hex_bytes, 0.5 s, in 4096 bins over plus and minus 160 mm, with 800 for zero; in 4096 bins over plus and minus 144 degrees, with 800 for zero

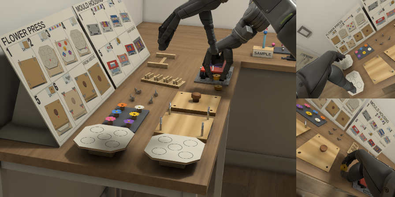R 236 470 1411, 0 100 0, -95 0 30, 18, tips 15 31 124, 24 64 126, 6 64 126, -10 40 59, -21 40 54. L 105 282 1054, 0 100 0, 97 0 -25, 96, tips 15 12 123, 21 -106 124, 4 -106 125, -13 -107 122, -28 -104 102. Base. Camera 1340, 1 37 93, 100 -3 0

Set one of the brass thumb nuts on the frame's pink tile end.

6EE84970B8037FE66AF718008008008008008008008008008018097EE7FC80B7E98048007FF800800800000800800800800800800800800800800800800800800800800800800
